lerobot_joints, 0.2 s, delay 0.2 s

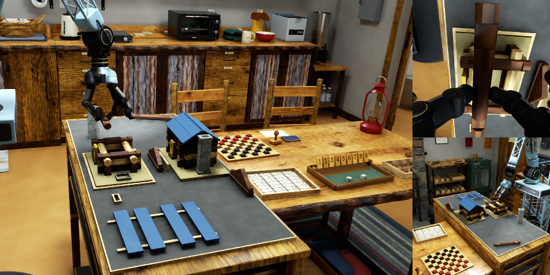R joints 2 12 19 138 -25 35 36, 465 60 1049, 2 -17 -99, 100 1 2, 17, tips 0 -22 174, 30 95 176, 0 19 176, -30 95 176. Torso joints 578. Camera 226 -1469 1564, 37 86 -36, 93 -37 7
{"j1.pos": 2.4, "j2.pos": 12.4, "j3.pos": 18.9, "j4.pos": 137.9, "j5.pos": -24.7, "j6.pos": 34.5, "j7.pos": 36.3, "grip.pos": 11, "thumb_x.pos": 0.0, "thumb_y.pos": -21.6, "thumb_z.pos": 174.4, "index_x.pos": 30.3, "index_y.pos": 95.0, "index_z.pos": 176.4, "middle_x.pos": 0.0, "middle_y.pos": 18.6, "middle_z.pos": 176.4, "ring_x.pos": -30.3, "ring_y.pos": 94.6, "ring_z.pos": 176.1, "t1.pos": 578.3}

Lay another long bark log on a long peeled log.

{"j1.pos": 8.1, "j2.pos": 15.8, "j3.pos": 14.6, "j4.pos": 142.3, "j5.pos": -32.9, "j6.pos": 26.1, "j7.pos": 35.4, "grip.pos": 1, "thumb_x.pos": 0.0, "thumb_y.pos": 5.2, "thumb_z.pos": 162.0, "index_x.pos": 30.3, "index_y.pos": 95.0, "index_z.pos": 175.6, "middle_x.pos": 0.0, "middle_y.pos": -20.8, "middle_z.pos": 154.9, "ring_x.pos": -30.3, "ring_y.pos": 94.5, "ring_z.pos": 176.2, "t1.pos": 578.6}
